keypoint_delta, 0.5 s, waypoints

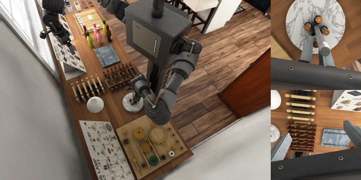R -426 660 676, 0 100 0, -72 0 69, 110. L 8 968 474, -20 98 6, 30 0 95, 13. Base. Camera 1079, 0 87 49, 100 0 0

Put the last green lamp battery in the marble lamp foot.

R501500499 L501503499495500489503500513
